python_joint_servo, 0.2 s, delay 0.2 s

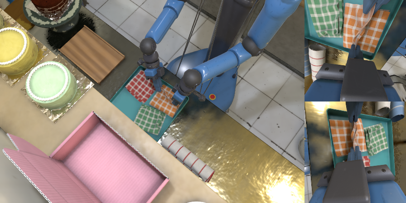R joints -14 -4 99 30 -68 -97, 469 -10 892, 31 56 -77, 88 14 46, 3. L joints -16 -3 104 2 -84 -66, 464 98 888, 28 -11 -95, -95 -15 -26, 4. Torso joints 776. Base. Camera 796 341 2078, -20 -26 -94, -68 73 -5
right.servo_j([-0.248, -0.077, 1.728, 0.528, -1.182, -1.700])
right.gripper.move(0.003)
left.servo_j([-0.281, -0.056, 1.822, 0.029, -1.466, -1.148])
left.gripper.move(0.004)
torso.move(0.776)
base.move(0.000, 0.000, 0.000)

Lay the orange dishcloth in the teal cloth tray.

right.servo_j([-0.274, -0.141, 1.726, 0.502, -1.092, -1.708])
right.gripper.move(0.000)
left.servo_j([-0.300, -0.062, 1.787, 0.033, -1.487, -1.122])
left.gripper.move(0.002)
